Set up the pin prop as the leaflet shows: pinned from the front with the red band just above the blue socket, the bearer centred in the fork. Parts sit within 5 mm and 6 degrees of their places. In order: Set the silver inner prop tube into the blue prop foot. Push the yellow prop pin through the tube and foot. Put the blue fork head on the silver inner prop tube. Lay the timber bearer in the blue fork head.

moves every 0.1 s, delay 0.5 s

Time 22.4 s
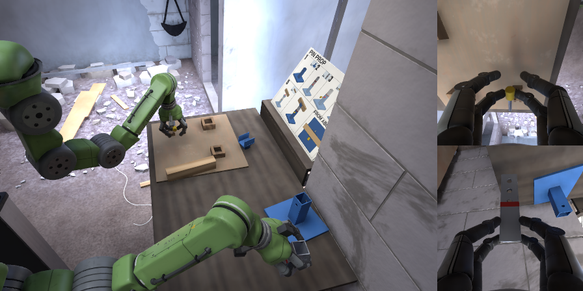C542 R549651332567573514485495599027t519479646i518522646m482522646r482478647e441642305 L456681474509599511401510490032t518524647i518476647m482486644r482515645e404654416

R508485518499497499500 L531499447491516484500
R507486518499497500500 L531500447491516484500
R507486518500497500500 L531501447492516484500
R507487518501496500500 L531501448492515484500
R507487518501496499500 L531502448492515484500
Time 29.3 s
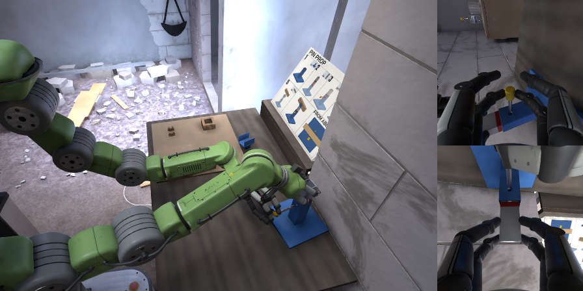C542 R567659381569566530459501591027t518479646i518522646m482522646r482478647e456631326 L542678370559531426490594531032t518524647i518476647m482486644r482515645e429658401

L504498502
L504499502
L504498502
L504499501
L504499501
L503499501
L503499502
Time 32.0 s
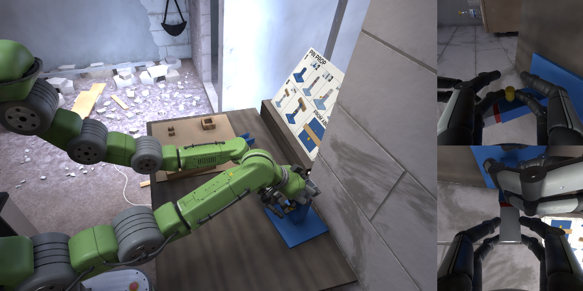C542 R567659381569566530459501591027t518479646i518522646m482522646r482478647e456631326 L555678376559531425490595531032t518524647i518476647m482486644r482515645e443648405

hold
hold
hold
hold
hold
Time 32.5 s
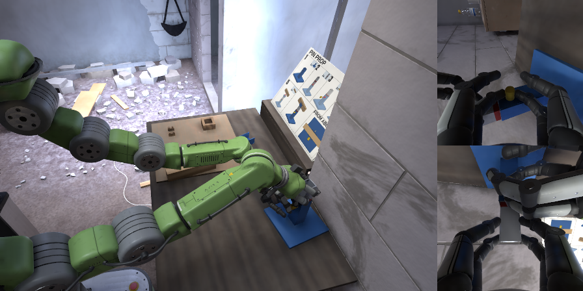C542 R567659381569566530459501591027t518479646i518522646m482522646r482478647e456631326 L557678377559531426490595531032t518524647i518476647m482486644r482515645e445646406

R498499499t500519492i500475490m500475490r500524491 L497498500m500509497r500491497
Rt500506498i500492498m500492498r500507498 Lm500503499r500497499
R498498499t500499500i500501500m500501500r500499500 L497498500t500501500i500499500m500499500r500501500
R497497498t500499500i500501500m500501500r500499500 Lt500502500i500498500m500499500r500501500
R496496498t500499500i500501500m500501500r500499500 L497498501t500503500i500497500m500498500r500502500
R494495497t500498500i500501500m500501500r500498500 L497497502t500503500i500497500m500498500r500502500
R489491495t500494500i500506500m500506500r500492500 L494496505t500506500i500494500m500491501r500509500
R483486491t500487500i500512500m500512500r500487500 L491495508t500504500m500488501r500511501
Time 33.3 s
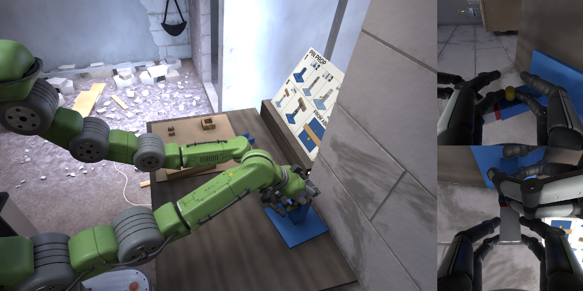C542 R567659381569566530459501591030t518477646i518523646m482523646r482477647e456631326 L556678377559531426490594531033t518524647i518476647m482485645r482516645e444646406

R477481484500502501500t500484500i500517500m500516500r500484499 L485493514i500497500m500488501r500510501
R474480475499506503500t500482500i500518500m500518500r500483499 L480491518502499501500m500492501r500507501
R477486464498510505500t500486500i500515500m500515500r500485500 L476492516506497503500
R482495456497513507500 L473492511510494505500
R487501450497515507500r500495500 L472494506513491507500
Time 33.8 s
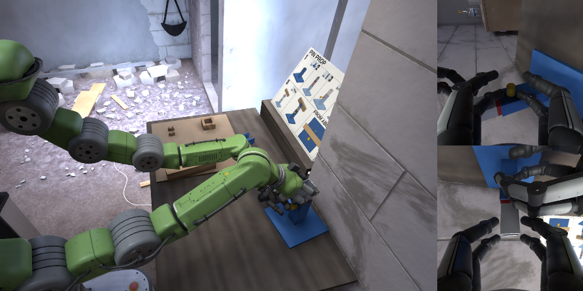C542 R562654379569566530459501591043t518470646i518530646m482530647r482470647e453634324 L554677379559531426490594531045t518531647i518470647m482478645r482524645e442648407

R490504446498516507500 L471494502515490508500m500499500
R492506444498515506500 L470494499517488508500
R493506445499515506500 L468494497518487508500
R492506449500513505500 L469494495516487508500
R493505453500511504500 L470494495515487507500
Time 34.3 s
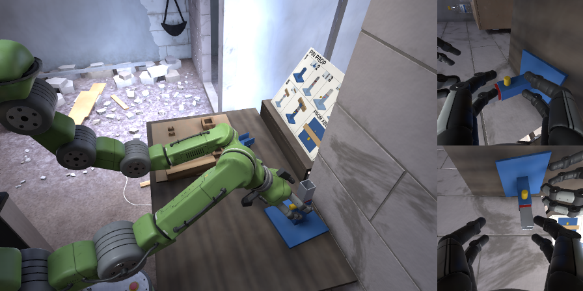C542 R552649362568571518474500597082t518451646i518549646m482549647r482451647e447636320 L543674387562542434482590541046t518531647i518469647m482470646r482530646e432654407

R493504454500510504500 L469495495514488507500
R492503455500509503500 L467494495514488506500
R491501458500508503500 L467493496512489505500
R491501463500506502500 L468493497510491504500
R494500474500504501500 L476496498507495503500
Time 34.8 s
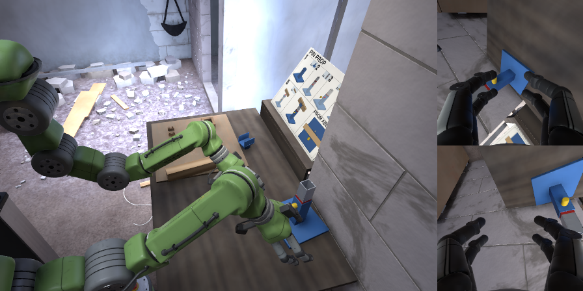C542 R548652333563578501499500600083t518450646i518549646m482549647r482450647e444639311 L526672387566567466458570558046t518531647i518469647m482469646r482531646e416660398

R496500484 L484498499504497502500
R498499492 L492499501
R499500497 L496500500
R499499499 L498499500
hold
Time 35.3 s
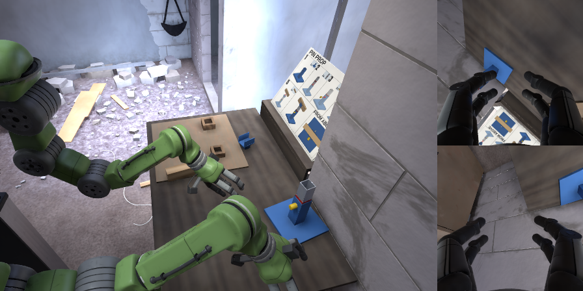C542 R544653310559581493514499599083t518450646i518549646m482549647r482450647e441641302 L508669386563577496441552561046t518531647i518469647m482469646r482531646e404661391

hold
hold
hold
hold
R499500501
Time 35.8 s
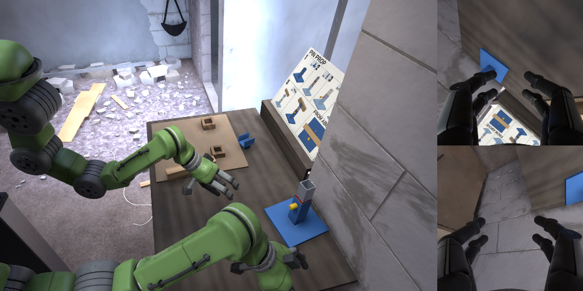C542 R544653307558581492514499599083t518450646i518549646m482549647r482450647e441641301 L506668387563578498439551561046t518531647i518469647m482469646r482531646e402661391

L500500501
hold
R499500500
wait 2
B500500503
B499501510
B498502521
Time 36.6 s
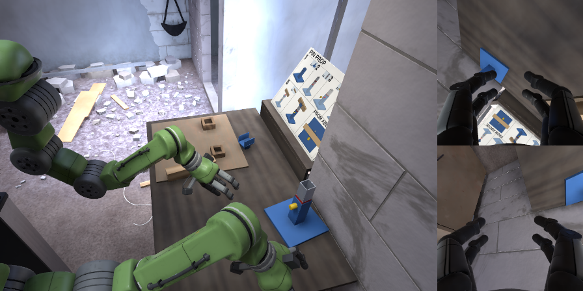C542 R544653308558581492514499599083t518450646i518549646m482549647r482450647e441641301 L507669387563578498439551561046t518531647i518469647m482469646r482531646e402661391

B496503533
B495504543
B494504552
B493505560
B493505567
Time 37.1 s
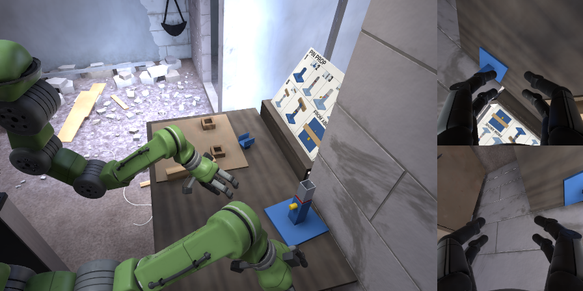C542 R544654311558581493512499599083t518450646i518549646m482549647r482450647e442641304 L505669390563578499438550560046t518531647i518469647m482469646r482531646e400661392

B492505573
B492506576
B491506578
B491506578
B492506576
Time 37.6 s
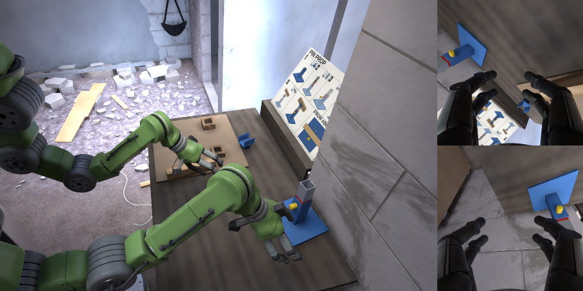C542 R543654347559581505493499600083t518450646i518549646m482549647r482450647e444641321 L490669416562578511428551547046t518531647i518469647m482469646r482531646e385661399

B492506572
B492505567
B493505561
B495504553
B496503544
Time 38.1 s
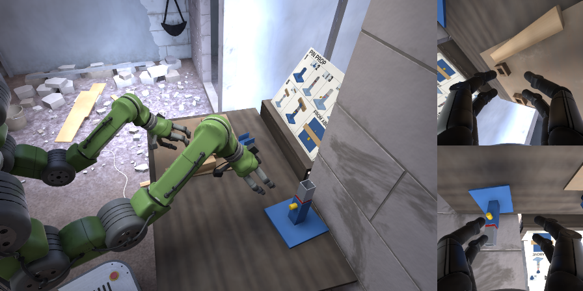C542 R528653399555581521465500594083t518450646i518549646m482549647r482450647e441641346 L457669450556578528417551524046t518531647i518469647m482469646r482531646e362661403

B496503534
B497502523
B499501512
B500500508
B501500518
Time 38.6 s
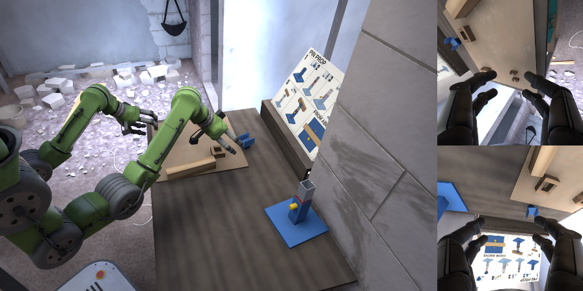C542 R507653433549581532445500584083t518450646i518549646m482549647r482450647e435641361 L427668468549578540414551506046t518531647i518469647m482469646r482531646e347661402

B503499534
B504499549
B505500560
B505500565
L498499499 B505499564
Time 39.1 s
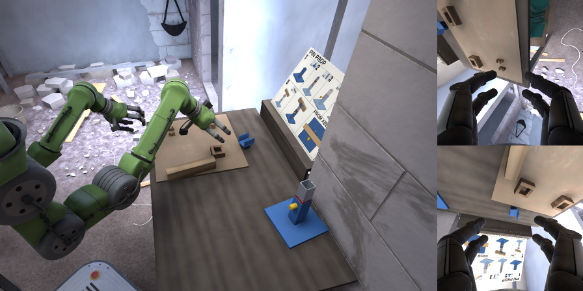C542 R498653445546581536439500579083t518450646i518549646m482549647r482450647e432641367 L415668473545578543414551499046t518531647i518469647m482469646r482531646e341661401

B504499557
B503500546
B502500531
B501500514
hold
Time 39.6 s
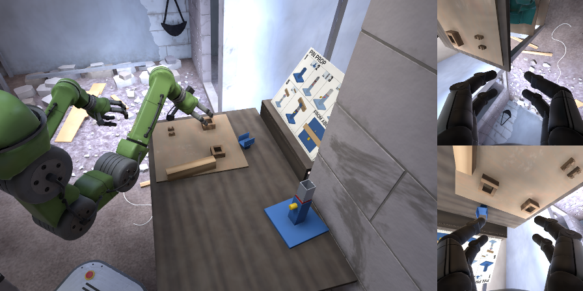C542 R478654472538581545425499566083t518450646i518549646m482549647r482450647e427641383 L391669484536578551416551483046t518531647i518469647m482469646r482531646e331661399

hold
hold
hold
hold
R503501498
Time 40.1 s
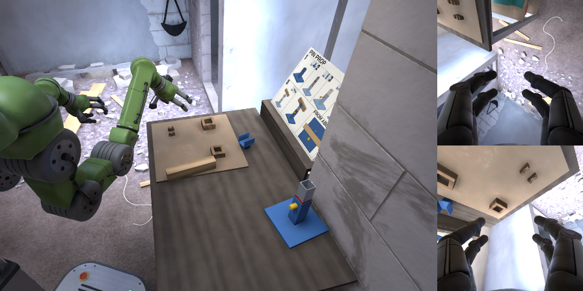C542 R458653490532581550416500554083t518450646i518549646m482549647r482450647e421641394 L370668489528578556419551470046t518531647i518469647m482469646r482531646e324661395

R510503495500501500500
R525508489500503500500
R540513484500506500500
R550516479500509500500
R554516477500511500500
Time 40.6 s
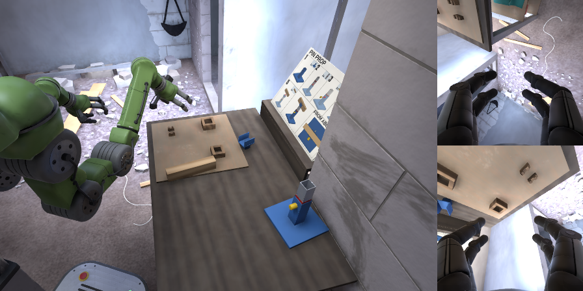C542 R459654489532581550416500554083t518450646i518549646m482549647r482450647e421642394 L371669489528578556419551470046t518531647i518469647m482469646r482531646e324661396

R555516475500513500500
R555515475500514500500
R554515476500514499500
R554516478500514499500
R551519482500512499500
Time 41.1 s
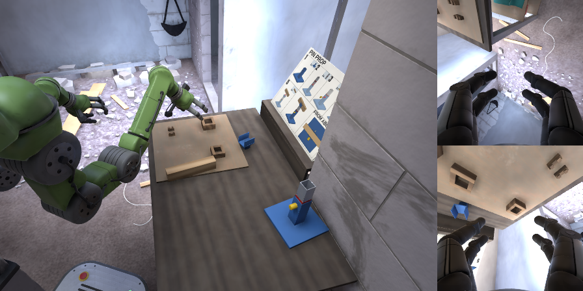C542 R478660482536581546422499563083t518450646i518549646m482549647r482450647e426644391 L371668489528578556419551470046t518531647i518469647m482469646r482531646e324661396

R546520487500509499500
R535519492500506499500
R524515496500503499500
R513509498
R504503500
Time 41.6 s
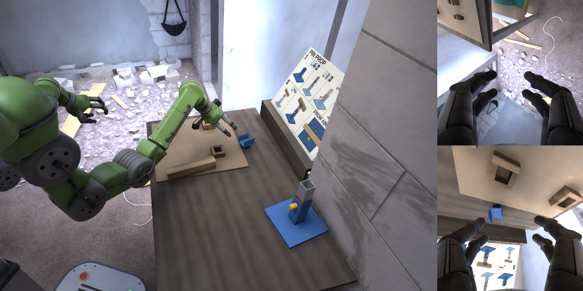C542 R511671469547581534442499581083t518450646i518549646m482549647r482450647e439646389 L371668489528578556419551470046t518531647i518469647m482469646r482531646e324661396

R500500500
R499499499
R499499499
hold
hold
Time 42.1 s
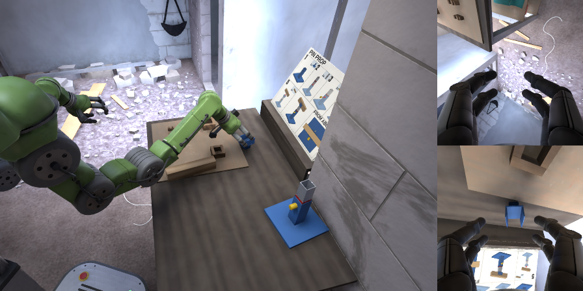C542 R524678467549581531446500584083t518450646i518549646m482549647r482450647e444646390 L371668489528578556419551470046t518531647i518469647m482469646r482531646e324661396

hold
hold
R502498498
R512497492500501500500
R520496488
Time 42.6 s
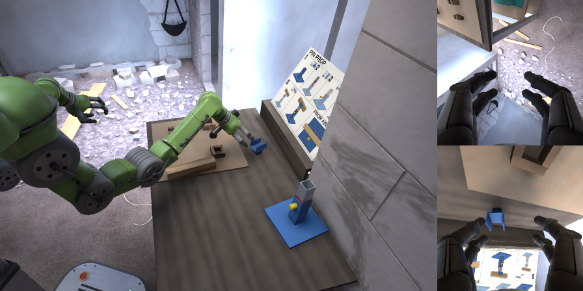C542 R524678467549581532446500584083t518450646i518549646m482549647r482450647e444646390 L371668489528578556419551470046t518531647i518469647m482469646r482531646e324661396

R518497490500501499500
R512499493
R507500496
R504500498
hold
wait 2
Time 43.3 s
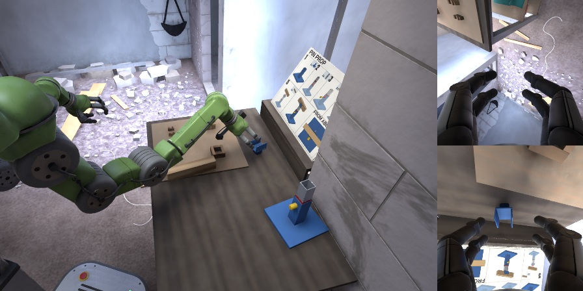C542 R531678463550581531448500585083t518450646i518549646m482549647r482450647e447645390 L371668489528578556419551470046t518531647i518469647m482469646r482531646e324661396

hold
hold
R499498500
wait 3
R500501499t500507500i500494500m500495500r500505500
R503504500
R507510503501500500500m500495500r500505500
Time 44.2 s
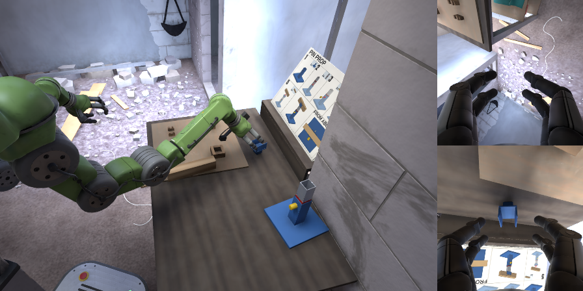C542 R533678463551581531448500585083t518450646i518549646m482549647r482450647e449645390 L371668489528578556419551470046t518531647i518469647m482469646r482531646e324661396

R511516505t500501500i500495500m500495500r500505500
R512519506t500501500i500495500m500495500r500505500
R511518507t500504500i500495500m500495500r500505500
R510515505t500505500i500495500m500495500r500505500
R507511504t500505500i500495500m500495500r500505500
R503506502t500505500i500495500m500495500r500505500
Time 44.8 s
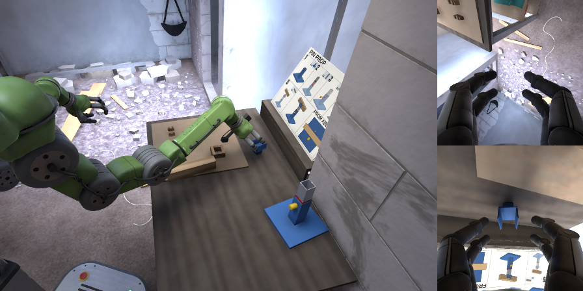C542 R537683464550581531448500585071t518457646i518543646m482544647r482455647e451644391 L371668489528578556419551470046t518531647i518469647m482469646r482531646e324661396

R501502500t500505500i500495500m500495500r500505500
R500500499500500500500t500505500i500495500m500495500r500505500
Rt500505500i500495500m500495500r500505500
Rt500505500i500495500m500495500r500505500
Rt500505500i500495500m500495500r500505500
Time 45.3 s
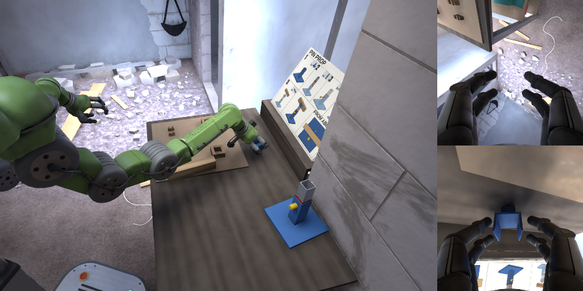C542 R542691467550581531448500585057t518463646i518536646m482537647r482463647e455642394 L371668489528578556419551470046t518531647i518469647m482469646r482531646e324661396

Rt500499500i500495500m500495500r500505500
Ri500495500m500495500r500505500
Rt500506499i500493498m500493498r500508498
R499497500t500517496i500480494m500479493r500522493
R499493499500501500500t500526492i500468487m500467486r500535486
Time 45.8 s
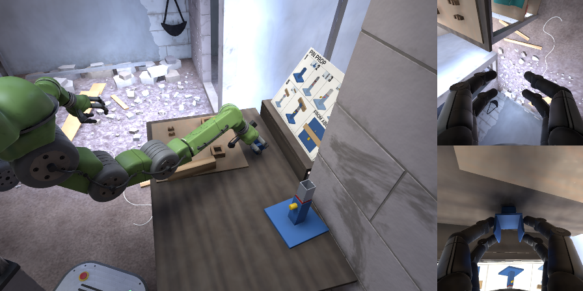C542 R542691467550581531448500585045t518469647i518530646m482531647r482469647e455642394 L371668489528578556419551470046t518531647i518469647m482469646r482531646e324661396

R499482498500503500500t500526490i500465484m500464484r500537484
R500470496500506500500r500536485
R502460486500513500500e500485503 Le500501501
R506454476500521500500t500524491
R509455467500525499500i500464484
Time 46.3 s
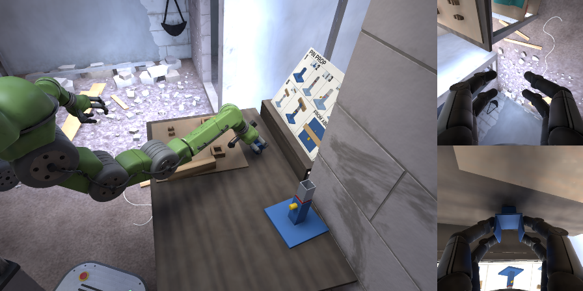C542 R542691467550581531448500586039t518471646i518527646m482527646r482472646e455642394 L371669489528578556419551470046t518531647i518469647m482469646r482531646e324661396

R510459462500527499500
R511463459500528500500
R513465457499528500500
R513467455499528500500
R512468454500528500500
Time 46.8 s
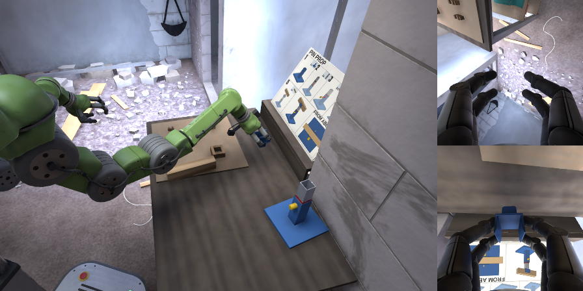C542 R545671457557581515474500597038t518472646i518527646m482527646r482472646e455636395 L371668489528578556419551470046t518531647i518469647m482469646r482531646e324661396

R512468453500528500500
R513470453500528500500
R513472452500528500500
R513474451499527500500
R513476449499527500500
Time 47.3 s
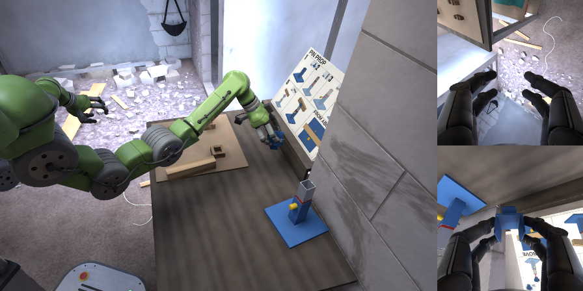C542 R552655436558581488520499598038t518472646i518527646m482527646r482472646e459628394 L371668489528578556419551470046t518531647i518469647m482469646r482531646e324661396

R513479449500527501500e524464490 Le501501501
R513486451500525501500e524466488 Le501502502
R512493454500522500500e522475488 Le501502502
R508501463500516500500e516487489
R505504474500510499500
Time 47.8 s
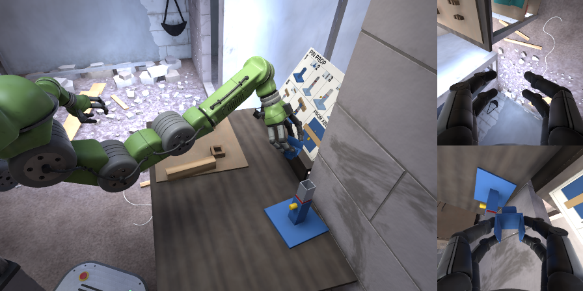C542 R559641410545581462566499575038t518472646i518527646m482527646r482472646e469615392 L371668489528578556419551470046t518531647i518469647m482469646r482531646e324661396

R502505485500505499500
R500502493500503500500
hold
R498498499
hold
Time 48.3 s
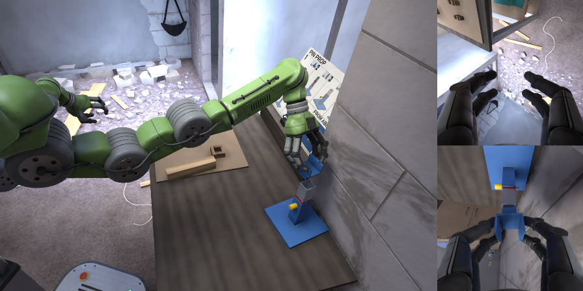C542 R566638385525581447590500543038t518472646i518527646m482527646r482472646e482601385 L371668489528578556419551470046t518531647i518469647m482469646r482531646e324662396

hold
hold
hold
R498500499500499499500
R498502498
R499503498
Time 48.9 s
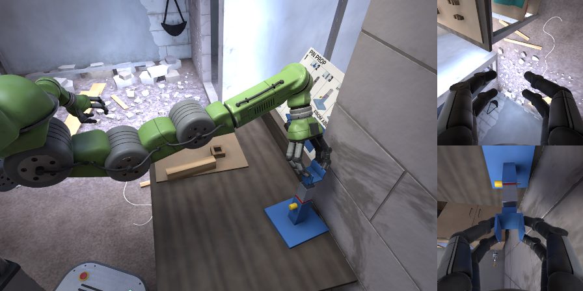C542 R567639383523581447591500540038t518472646i518527646m482527646r482472646e483601384 L371668489528578556419551470046t518531647i518469647m482469646r482531646e324662396

R499503498500500499500
R498503499
R498503499
R498503499
R498503499
R497503499
